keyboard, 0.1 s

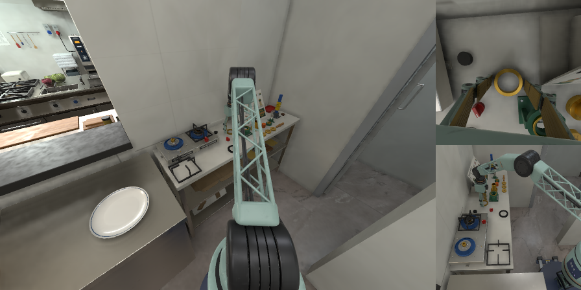R 120 731 1148, 0 100 0, 90 0 43, 98. Base. Camera 758, 0 62 78, 100 0 0

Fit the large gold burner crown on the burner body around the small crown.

> x24
